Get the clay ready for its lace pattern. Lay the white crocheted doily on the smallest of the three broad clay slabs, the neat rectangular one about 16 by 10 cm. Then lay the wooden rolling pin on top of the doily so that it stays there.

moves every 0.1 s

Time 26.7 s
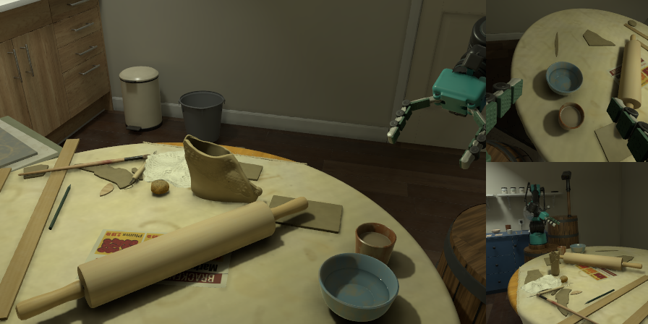C529 R577598424444558440427499568116

R500499500
R492501500
R480503500501502499500
R466506500502503498500
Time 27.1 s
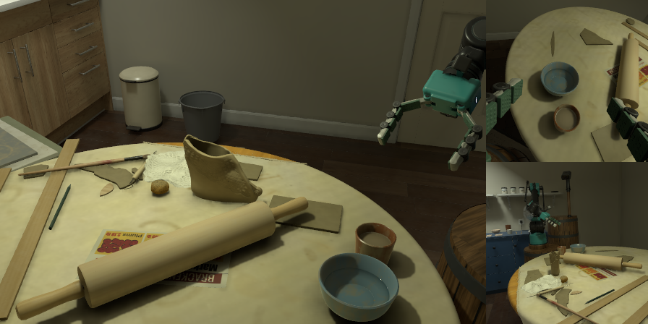C529 R571599424444559442428499569116

R456508500502504498500
R450509501502504498500
R449510501502504498500
R448511501502505498500
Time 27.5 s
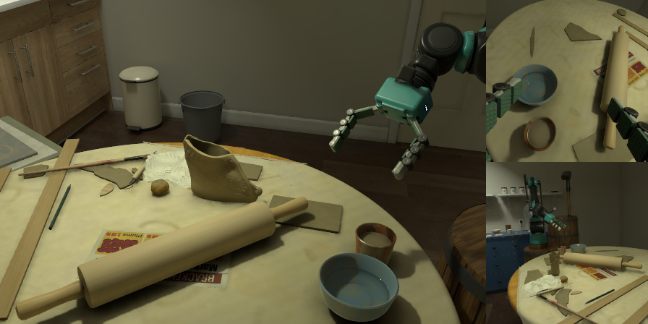C529 R549604425442562447432500573116

R449511501502505498500
R449511501502504498500
R449512501502504498500
R450513501502505498500
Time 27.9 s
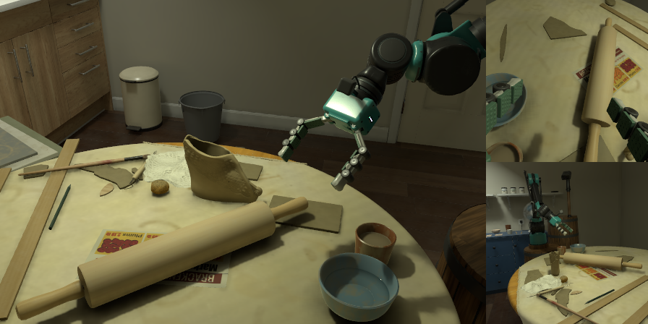C529 R528609425441565452436500577116

R451514502502505498500
R451514501502504498500
R451515501502503498500
R451516501501504499500
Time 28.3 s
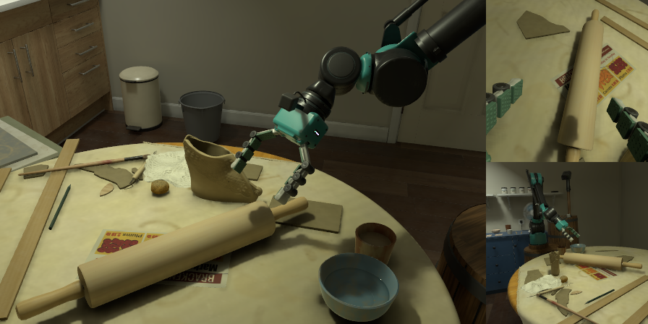C529 R503617426441569458442500581116

R451516501501504499500
R456518500501503498500
R463521498501503499500
R473521497501502500500
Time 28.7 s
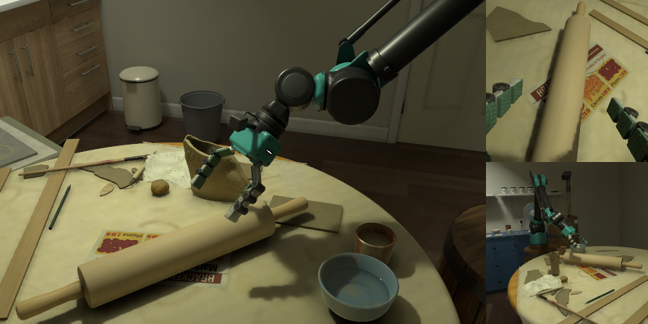C529 R485625426441570461445500584116

R484518496
R494512496
R499504498
hold
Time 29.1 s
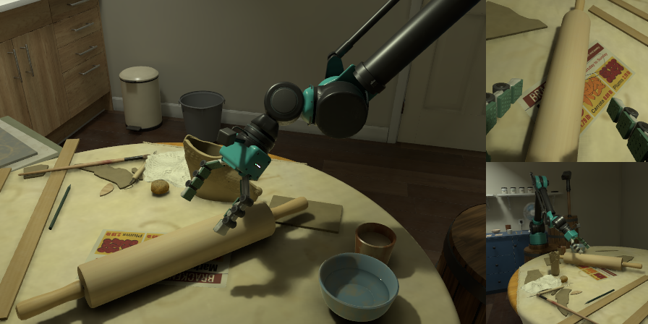C529 R480632425440570461446500584116

hold
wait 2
R502497500
R502496500
hold
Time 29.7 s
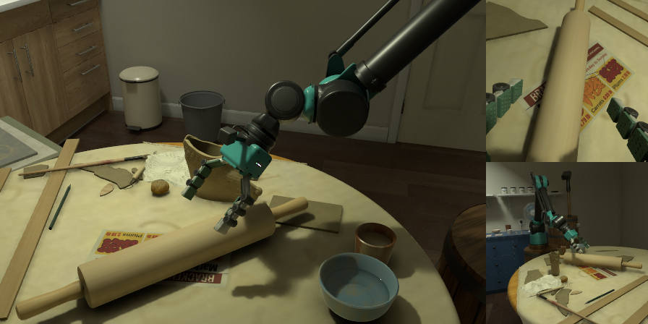C529 R481631425440570461446500584116

hold
hold
R498512498
R494526496
R492530495
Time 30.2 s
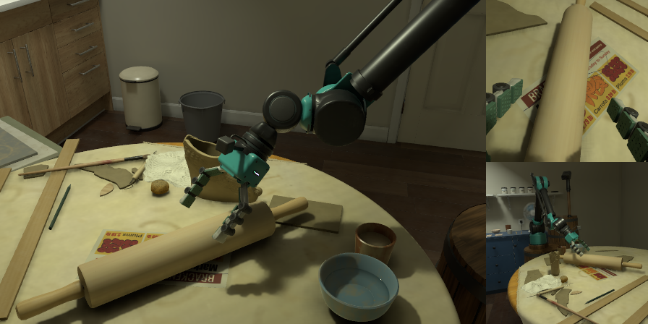C529 R479637424440570461446500584116

R493528496
R495523497
R496517498
R498508499
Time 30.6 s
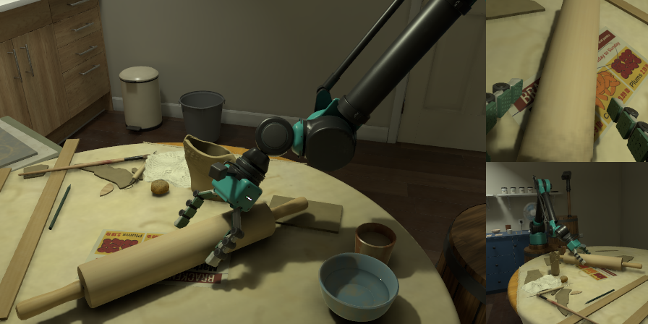C529 R476648422440570461446500584116

hold
hold
R501498500500500500460
R501498500500500500460
R501498500500500500460
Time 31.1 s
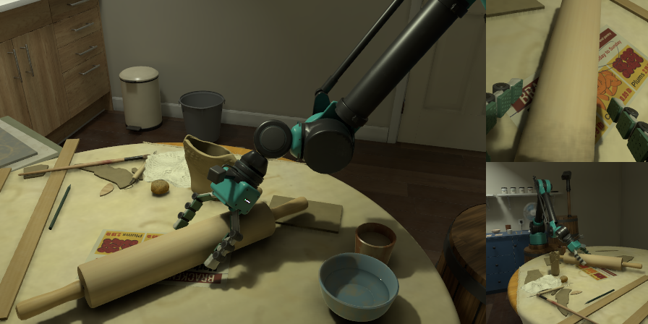C529 R476649422440570461446500584116

hold
hold
R501498500500501500460
R501498500500501500461
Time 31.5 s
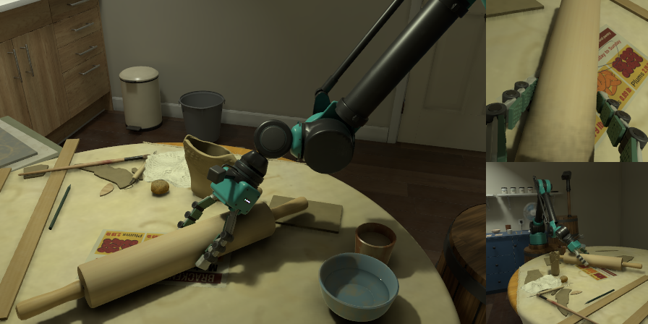C529 R476649422440571462446500584078

R501498500500500500500
hold
R501499500
R501497500
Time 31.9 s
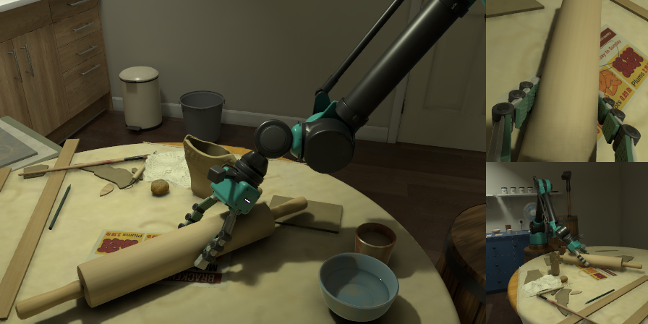C529 R476649422440571462446500584075

R499485499500500501500
R496473496499500502500
R488471488498500503500
R479475481
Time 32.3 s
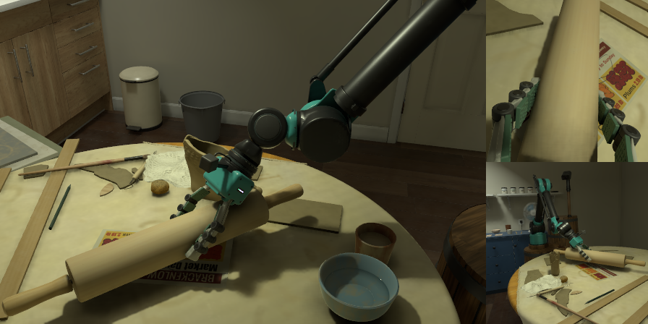C529 R471641419440570461446500584075

R472484476499500503500
R470492474
R470495473
R472497476498500502500
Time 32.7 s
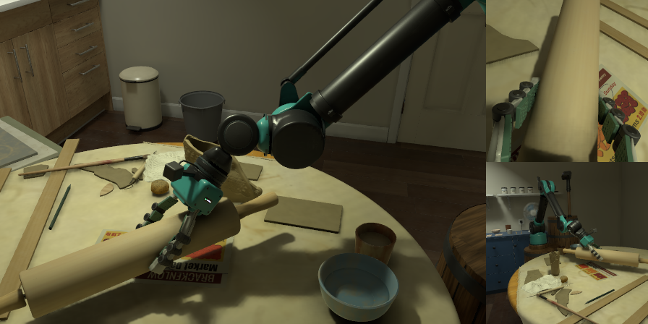C529 R459639409439570462447500585075

R479501482
R487506488499500502500
R494509493
R498511497
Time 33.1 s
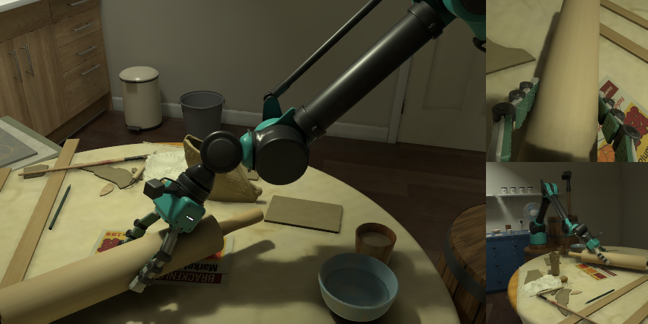C529 R451644403439569462447500585075

R500510500
R502507501
R502501501
hold
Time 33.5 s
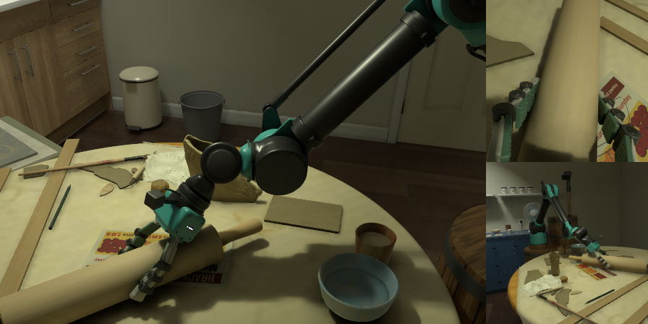C529 R451649403439569461447500585075

R502496500
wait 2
R502498500
R502500500
R502495500
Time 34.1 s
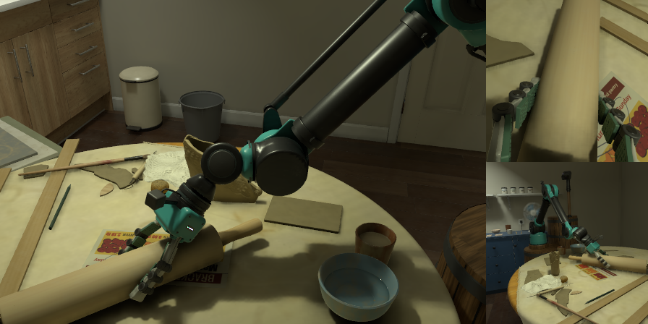C529 R451649403438568461447500585075

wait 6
R501496500
hold
hold
R502495500
hold
hold
hold
R501498500500500500540
R501498500500500500540
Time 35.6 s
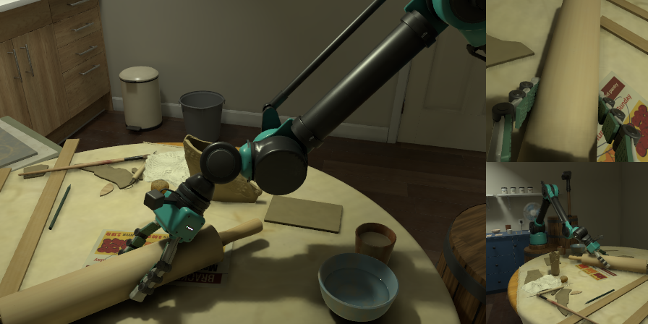C529 R451649402439569461447500585075

R501498500500500501540
R501498500500500501540
R501498500500500500540
R501498500500500500538
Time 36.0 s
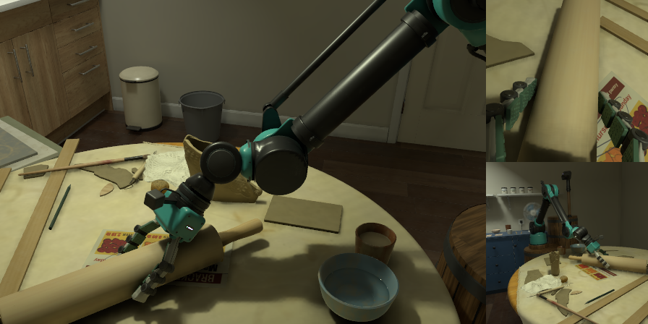C529 R451649402439569461447500585094

hold
R501499500
hold
hold
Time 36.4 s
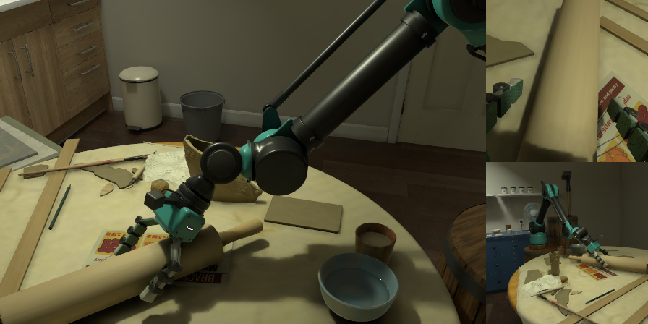C529 R451649402438569461447500585116

R501496500
R501490500499500501500
R501485500
R501483500
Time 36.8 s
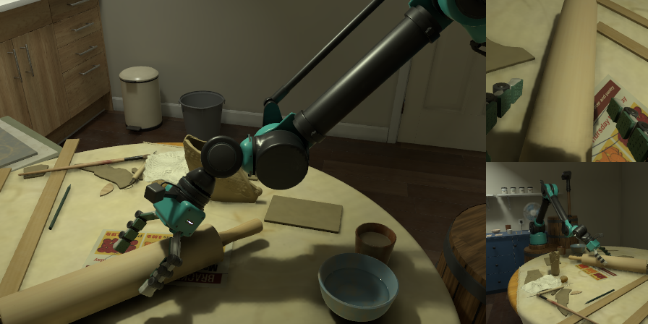C529 R451646403438568461447500585116

R501483500
R501483500
R501486500
R501492500
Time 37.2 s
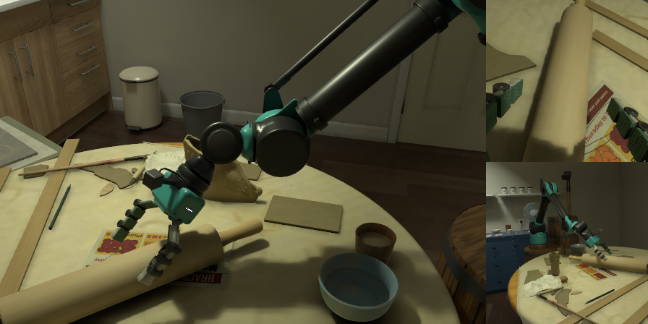C529 R451639403438568461447500585116

hold
hold
R503481502500500500460
R504463506500501500460
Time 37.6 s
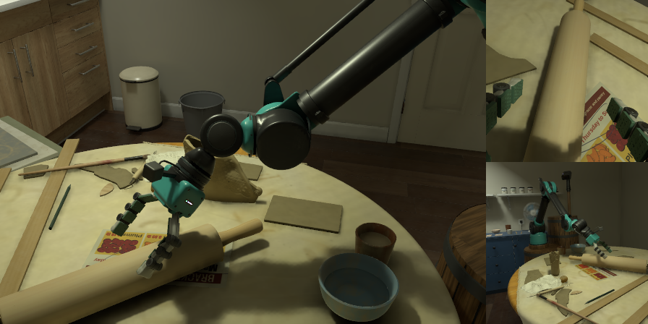C529 R452634403438568461447500585116

R505456515500502500460
R503458525500504500460
R501470537500507500460
R499483547500510500460
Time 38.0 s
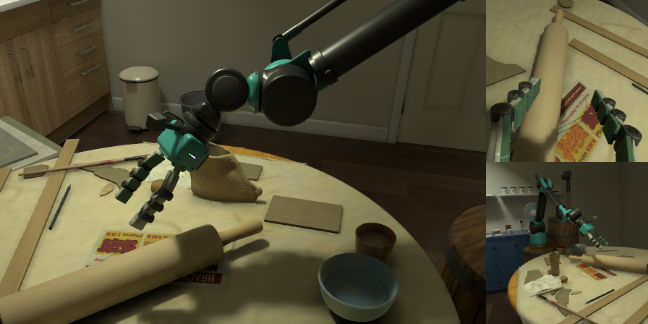C529 R452619417436569466454501589070

R497491552500511501468
R497494553501511500500
R497495553501511500500
R497496553501512500500
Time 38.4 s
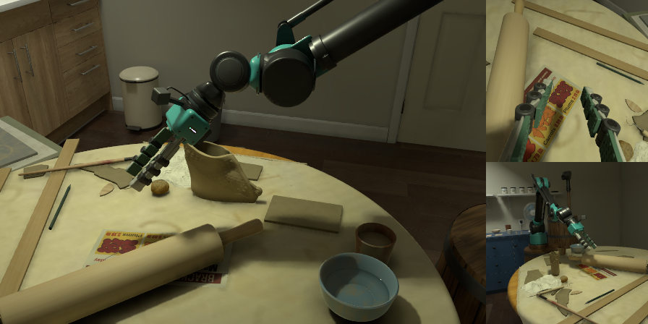C529 R451617440431569478470500595045

R498496552500512500500
R498496552500511500500
R497496553501511500500
R497495553501512499500
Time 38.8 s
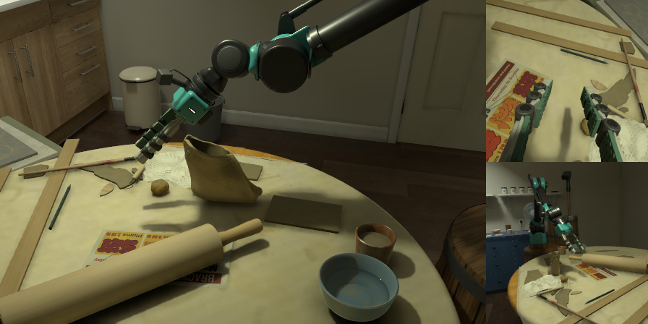C529 R450616464429570490486500599045

R497495553501512499500
R498496553501512500500
R498496552500511500500
R499498552500511500500
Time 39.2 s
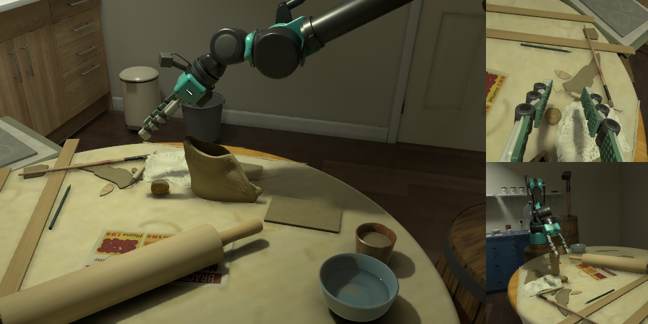C529 R449615485429570501502500600045

R502503552501511500500
R506508551501510500500
R510516547500509500500
R513522543500508500500
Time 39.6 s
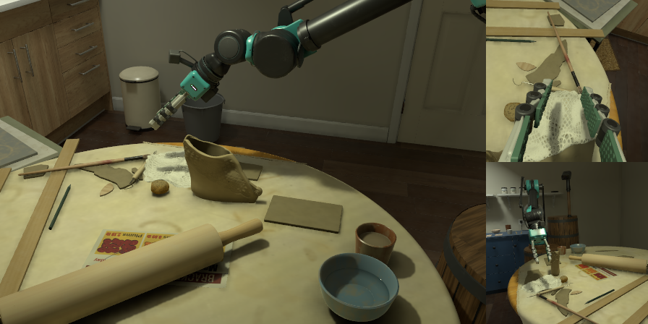C529 R452621510430571512518501598045

R517528538501506500500
R520532533501505500500
R520531527
R518527522500502499500
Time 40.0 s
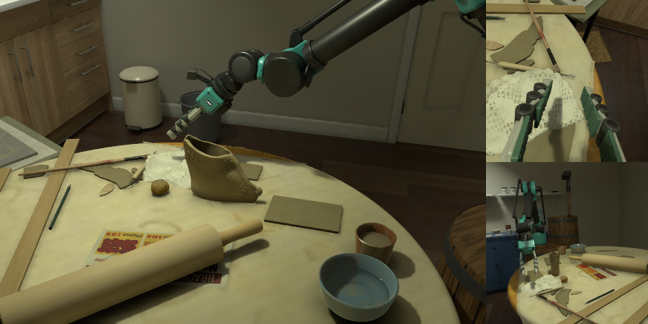C529 R460635524431570517524500597045

R515520516500502499500
R511514512
R506507506500501500500
hold
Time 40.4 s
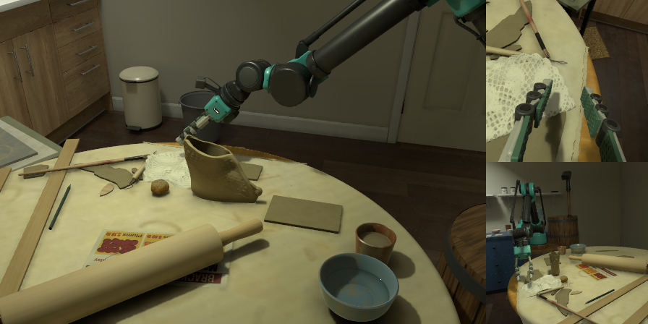C529 R463641528431570518526500597045

hold
hold
R501499499
R500501499500499500500
R500503499
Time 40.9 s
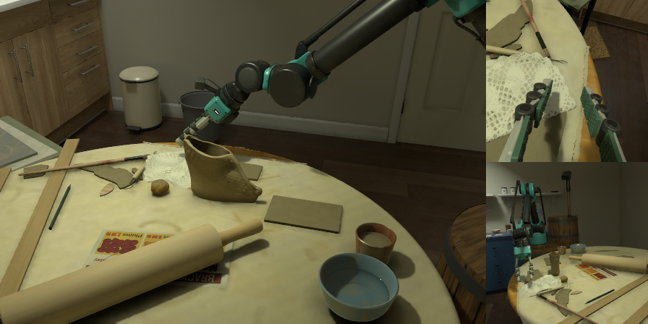C529 R463642528431570518525500597045

R500504499500499500500
R500503499500498500500
R500503499
R501503499500499500500
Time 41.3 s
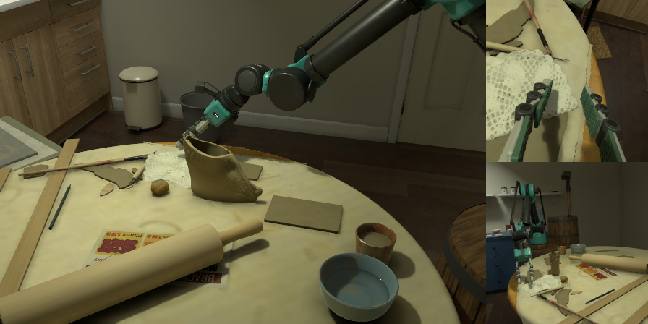C529 R462645528431571516523500597045

R501503499500498500500
R500503499
R500504499500499500500
R500504499500499500500
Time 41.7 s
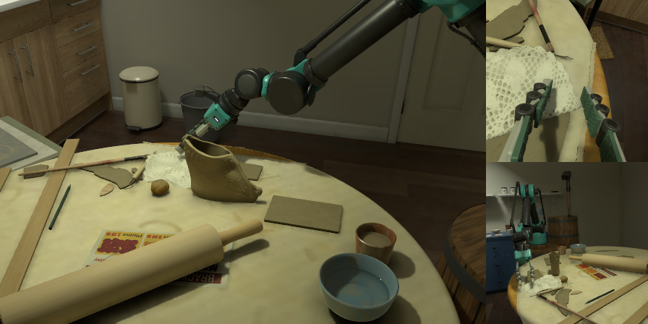C529 R462647527431571515521500598045

R501503499500499500500
R501503499
R501503500
R501503500
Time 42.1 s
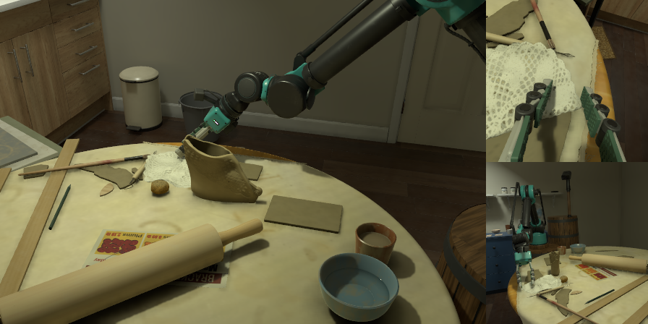C529 R462649527431571514520500598045

R501503500
R501504499
R501504499
R501504500
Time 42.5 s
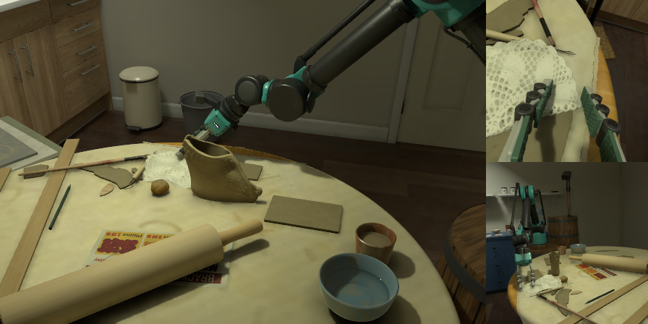C529 R462651527430570515521500598045

R501498500
hold
hold
hold
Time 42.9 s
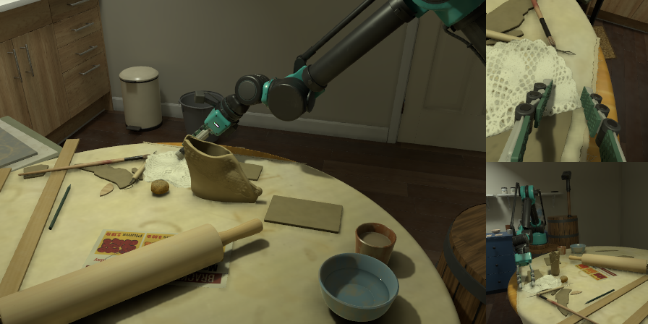C529 R462651527431571514521500598045

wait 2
R501499500500500500490
R501499500500500500490
R500499500500499500490
hold
R501498500500500500490
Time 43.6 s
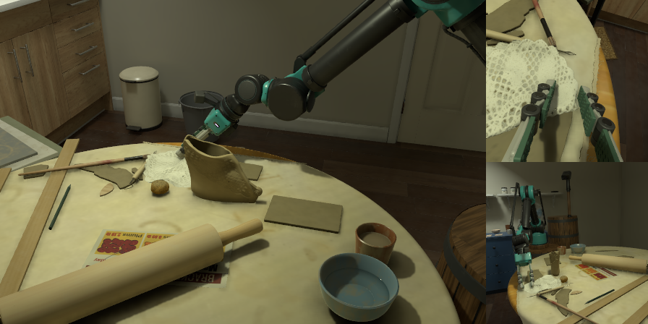C529 R462651527430570514520501598035

R501499500501501500490
R501499500501500499490
R501499500500500499490
R501499500500500500500
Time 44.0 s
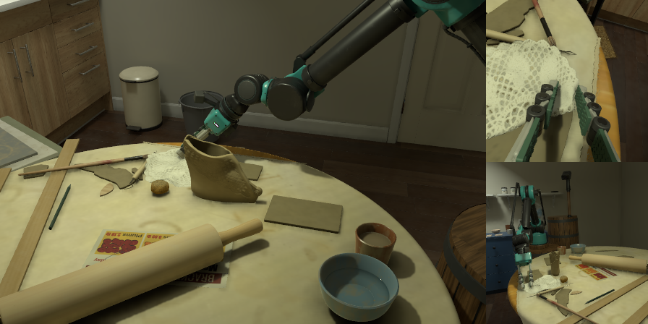C529 R462651527431571514520500598026

R501499501500500500490
R501499501500500500490
R501499500500500500490
R501498500501500500492
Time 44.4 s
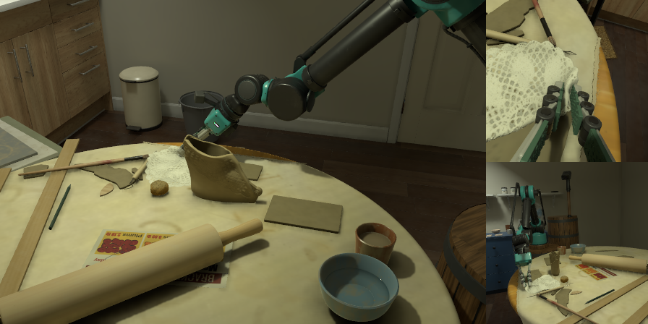C529 R462651527431571514520500598010

R501498500501500500494
hold
hold
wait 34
R500490498
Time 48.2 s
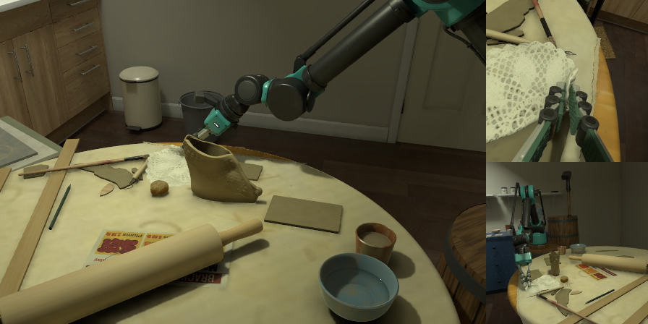C529 R462650527431571514520500598007

R499475494
R499461490
R500453489
R502449491
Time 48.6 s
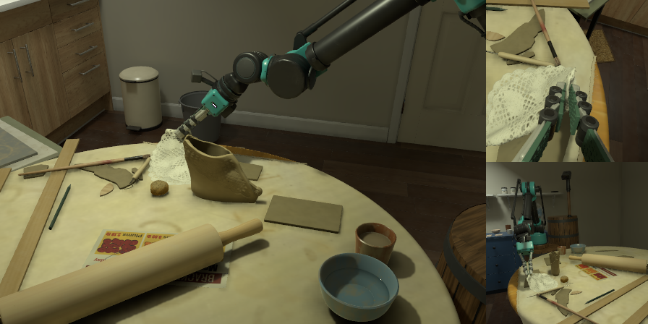C529 R461636524431571514520500598007

R504448493
R507448496
R510449499
R511452502
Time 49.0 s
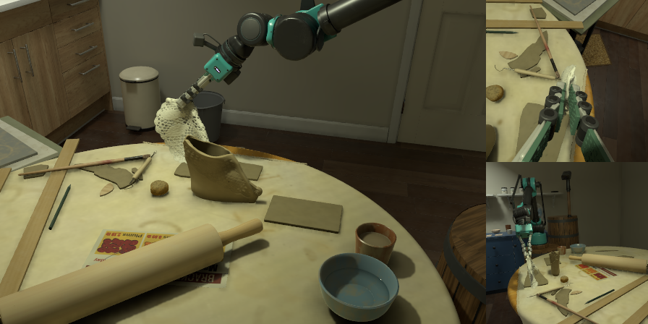C529 R464611522431571514520500598007

R511457503
R510465502
R508474502
R506483502
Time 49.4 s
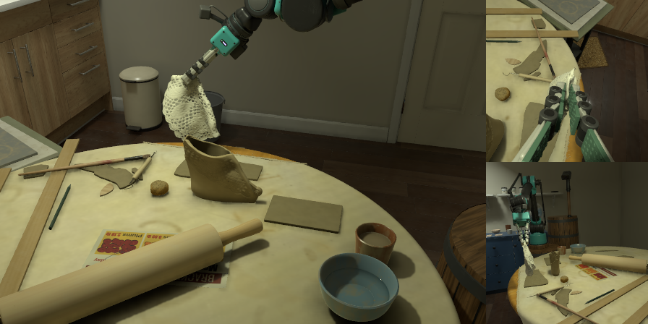C529 R468598523431571514520500598007

hold
R501497500
hold
hold
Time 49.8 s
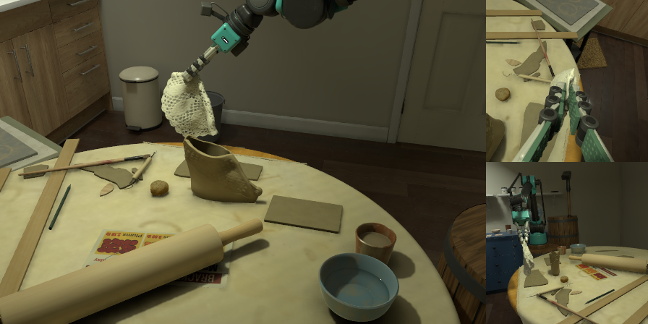C529 R468597523431571514520500598007

hold
hold
hold
hold
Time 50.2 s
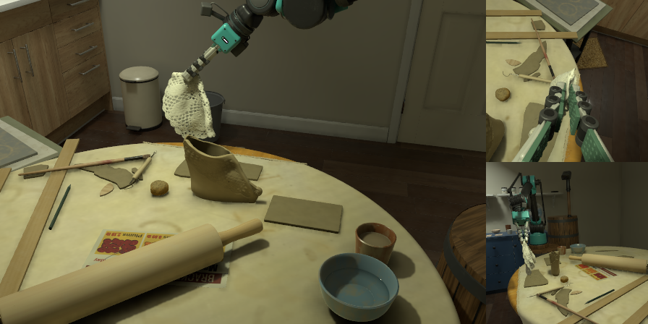C529 R468597523431571514520500598007

hold
hold
hold
hold
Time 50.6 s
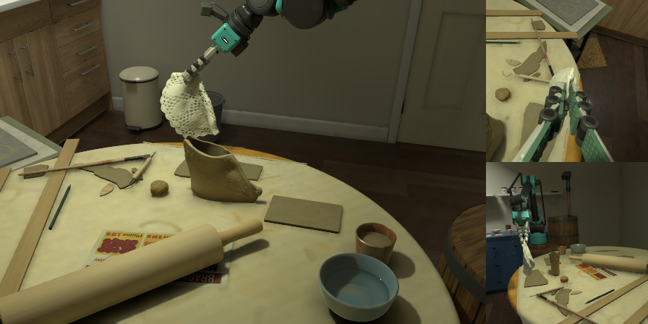C529 R468597523431571514520500598007

hold
hold
hold
hold
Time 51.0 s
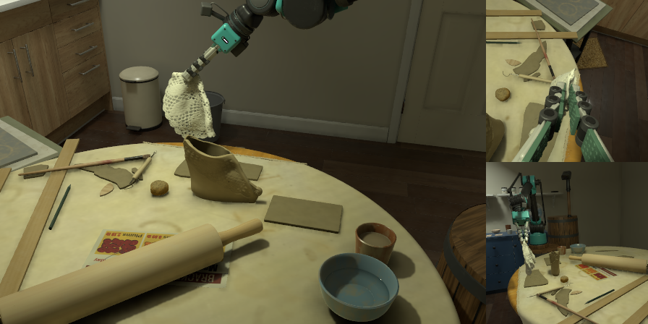C529 R468597523431571514520500598007

hold
hold
hold
hold
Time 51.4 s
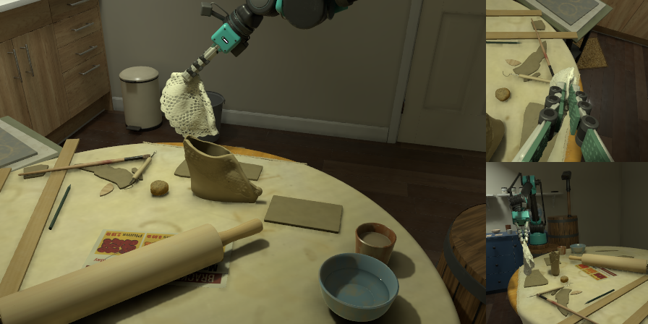C529 R468597523431571514520500598007

hold
hold
hold
hold
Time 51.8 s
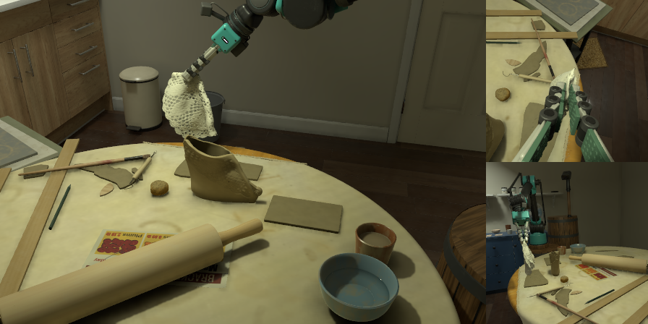C529 R468597523431571514520500598007

hold
hold
hold
hold
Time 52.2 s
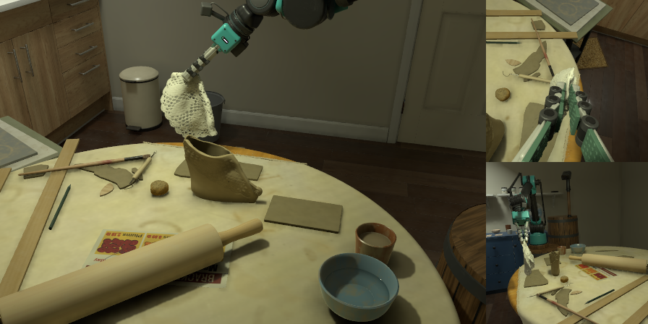C529 R468597523431571514520500598007

hold
hold
hold
hold
